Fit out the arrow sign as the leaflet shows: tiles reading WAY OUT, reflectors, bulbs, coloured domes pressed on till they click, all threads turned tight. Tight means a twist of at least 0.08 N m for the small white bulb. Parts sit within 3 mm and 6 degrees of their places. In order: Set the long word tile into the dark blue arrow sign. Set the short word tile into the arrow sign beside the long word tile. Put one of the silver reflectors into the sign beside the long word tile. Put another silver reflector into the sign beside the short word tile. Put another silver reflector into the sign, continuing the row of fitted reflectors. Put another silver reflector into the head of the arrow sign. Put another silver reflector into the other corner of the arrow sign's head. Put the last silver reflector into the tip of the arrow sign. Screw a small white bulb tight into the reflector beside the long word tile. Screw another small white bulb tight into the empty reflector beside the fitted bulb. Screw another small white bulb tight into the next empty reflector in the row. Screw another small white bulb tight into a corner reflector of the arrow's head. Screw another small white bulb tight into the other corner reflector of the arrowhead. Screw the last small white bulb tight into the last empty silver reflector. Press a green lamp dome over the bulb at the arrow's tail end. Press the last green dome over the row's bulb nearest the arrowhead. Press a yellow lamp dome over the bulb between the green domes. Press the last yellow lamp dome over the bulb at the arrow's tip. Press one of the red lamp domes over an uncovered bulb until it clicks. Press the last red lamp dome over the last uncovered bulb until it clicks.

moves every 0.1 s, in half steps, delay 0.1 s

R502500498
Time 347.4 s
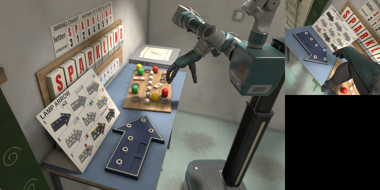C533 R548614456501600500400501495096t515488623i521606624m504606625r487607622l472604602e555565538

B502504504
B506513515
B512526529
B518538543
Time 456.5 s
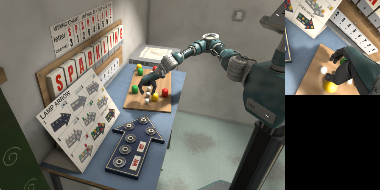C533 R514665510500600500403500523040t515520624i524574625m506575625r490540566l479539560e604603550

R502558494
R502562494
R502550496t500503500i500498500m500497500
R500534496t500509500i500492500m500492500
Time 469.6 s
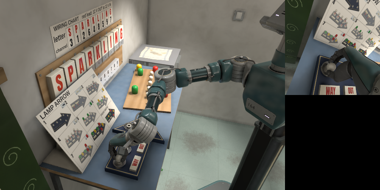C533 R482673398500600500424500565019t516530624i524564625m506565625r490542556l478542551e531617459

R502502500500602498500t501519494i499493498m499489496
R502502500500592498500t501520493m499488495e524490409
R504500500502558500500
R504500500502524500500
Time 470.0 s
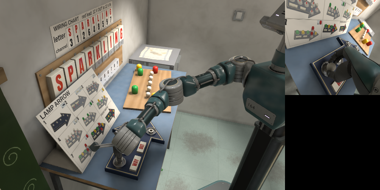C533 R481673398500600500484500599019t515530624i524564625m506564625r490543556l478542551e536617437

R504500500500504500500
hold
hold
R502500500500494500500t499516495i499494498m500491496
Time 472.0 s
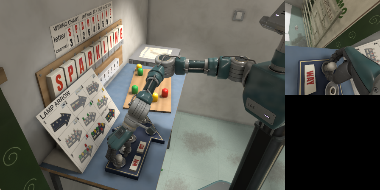C533 R483674399500600501426501433035t515522625i524571625m507572625r490541565l479539560e533611486

R498500500498428500500
R498498500498430500500
R500500500500430500500
R502500498500422500500
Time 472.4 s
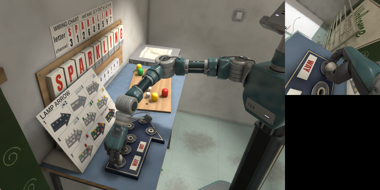C533 R482673399500600500468500405035t515522625i524571625m507572625r490541566l479539560e533612487

R502502498500412500500e496546442
R502502498500406500500
R502504500500410500500
R502500498502418502500
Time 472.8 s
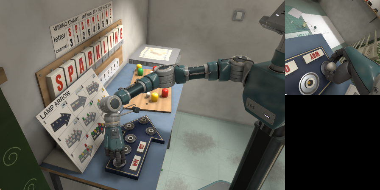C533 R482674399500600500530500405035t515522625i524571625m507572625r490541566l479539560e532619475

R504498498502434502500t500505500i499495500m500495500
Rt500511500i499490500m500489500
R502500502502508500500t500513500i500488500m500487500
R500500504502550500500t500505499i500498500m500498499r500500499l500500499
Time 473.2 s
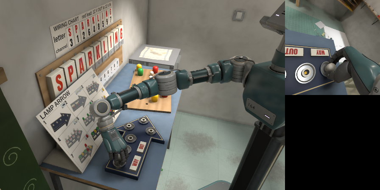C533 R482673398500600500562500421023t515528625i524565626m507565626r490541566l479539560e532618456

R502502502500576500500t501511496i499498498m499497497r500500497l500500498e502512620
R504502502500588500500t502518493i498494497m499492495l501500497
R504500500500592500500t502518493i498490496m499489495r500500497
R502500498500592500500t502518494i498488496m500487495r500500497l501501497
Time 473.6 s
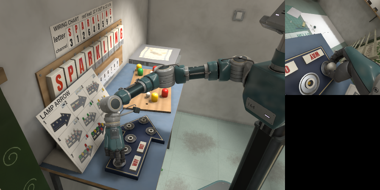C533 R482674399500600501513501401020t515531624i524565625m506567625r490541564l479539557e532619475

R502498498498586502500r500500497
R502498498498582502500i499489497r500500497l500500498
R502498498498578500500r500500497l500500498
R504500498500578500500
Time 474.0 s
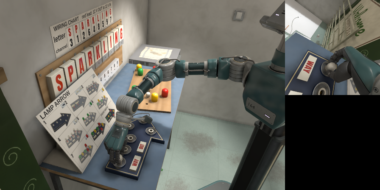C533 R482674399500600500453501412019t515531624i524564625m507566625r490540560l479540554e534616487

R504500498500578500500r500501497l500501498
R502500498500584500500
R502500496500596500500
R502500496500606500500r499501499l500501499
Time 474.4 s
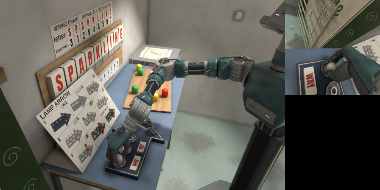C533 R482674398501600500412501453019t516531624i524564625m507565625r490541557l479541552e533615486

R502500496500610500500e491508431
R500500498500612500500
R500498498500612500500
R500500498500612498500e505510402
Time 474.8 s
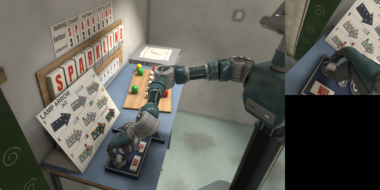C533 R482674398500600499405500531019t515530624i524563625m507565625r490542556l478542551e531618470

R502500498500612498500
R502498500502610498500
R502498500502602500500
R502498500502590500500t502515495i498493498m499492497r500501500
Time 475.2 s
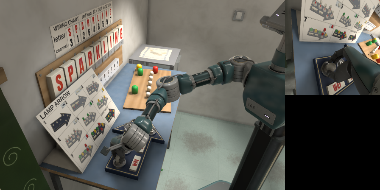C533 R481674398500600500456500590019t515530624i524563625m507565625r490542556l478542551e534620447

R504498500500552500500t501505499i499498499m500497499
R504500500500514500500t500499500i500501500m500501500r500499500
Ri500501500m500501500r500499500
R502500500500490500500t499499500i500501500m500502500
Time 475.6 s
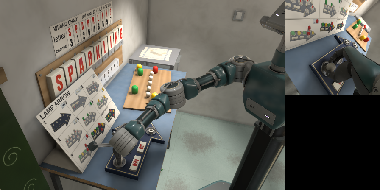C533 R482674398500600500486500599023t516528624i524565625m507566625r490542556l478542551e538620434

R502500498500458500500t499499500i500502500m500503500e478500557
R502500498500424502500t499495500i500506500m500506500r500500501l500499501
R502502500500404502500m500504500r500498503l500500503
R504502498500398500500t500496500r500499506l501498505
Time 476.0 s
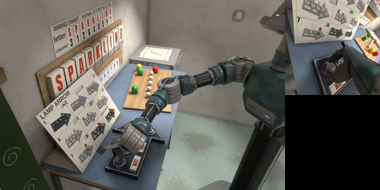C533 R482673398500600500450500587031t515524624i524569625m507570625r490541557l478541552e535620444

R504502498502394500500l500499503e484488615
R504500498500394502500r500500503l501498503
R504500500500394500500r500500502l501499503
R504500500500396500500r500500502e505488607
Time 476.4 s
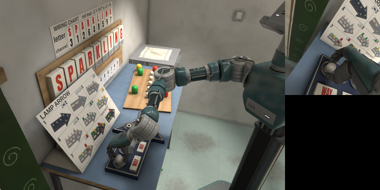C533 R482674398500600500404500528035t515522624i524571625m507571625r490540563l479539557e531618465

R502500500500396500500r500500502l500500502
R502498500498396500500r500500502
R500496500498402500500e513488569
R498496500498414502500e509482547
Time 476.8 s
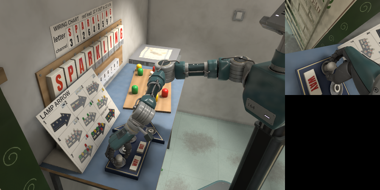C533 R483674399501600502411501454035t515522624i524571625m507571625r490540565l479539559e533616483

R498498498498422502500
R498500500498426500500
R498498500498428500500
R498500500498426500500
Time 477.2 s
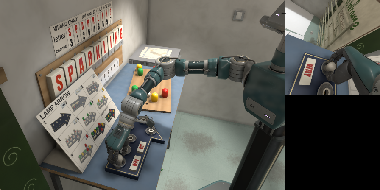C533 R482674399500600501450501413035t515522624i524571625m507571625r490540566l479539559e534614488

R500500498500420500500
R500500498500416500500
R502500498500410500500
R502500498500402500500
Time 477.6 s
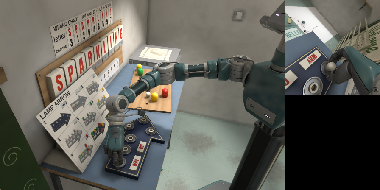C533 R482674399500600500506500400035t515522624i524571625m507571625r490540566l479539559e533618481

R504500498500424502500
R504500496500464502500
hold
hold
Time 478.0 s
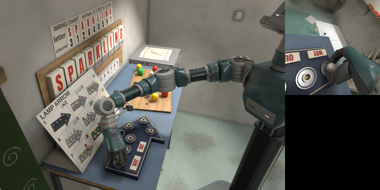C533 R482674399500600499547500412035t515522624i524571625m507571625r490540566l479539559e531619465

hold
hold
R504500500500504500500t500504500i500497500m500496500
R502500500500514500500t500510500i500491500m500490500
R502500500500550500500t500512500i500489500m500488500
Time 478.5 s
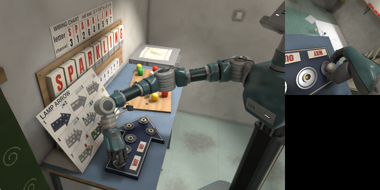C533 R482674399500600500545500411030t515524624i524569625m507569625r490540566l479539559e531619466

R502500498500584500500t500501499i499501500m499500499e509498605
R504502500500594500500t501507497i499501499m499499497r500500499l500500499
R504502500500590500500t502514495i498496498m499494496r500500497l501500497
R504500498498584500500t502517494i499492497m500491496
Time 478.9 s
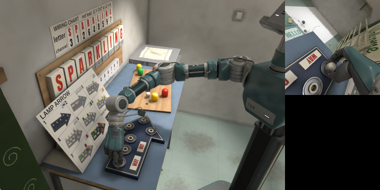C533 R482674399500600501491501400021t515531623i524566625m506567625r490540565l478539559e533618481

R504500496498578500500t501515495m500491497r500500497l501501497
R504500496498576500500t501516495i499490498m500490497r500500497
R504500496498578500500l500500498
R502500496498582500500r500500497l500500498
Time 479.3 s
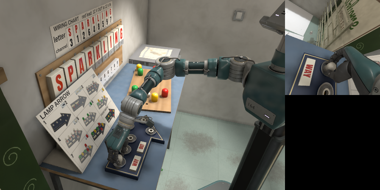C533 R482674399500600500438500421019t515531623i524565625m506566625r490540561l479540555e534614488

R502500496500584500500l500500498
R502500496500592498500i498492497r500501497l500501498
R502500496500604498500
R500500496500612500500
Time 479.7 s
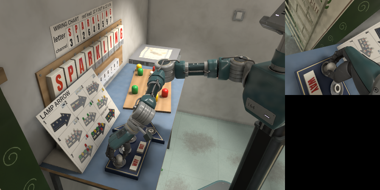C533 R482674398501600500403500474019t515531623i524565625m507565625r490541558l479540553e532615483

R500500496502614500500t502517495r500501499l500501499e494510409
R500500498500614498500
R500500498500614498500
R500500498502614498500t502518494i499493498r499501499
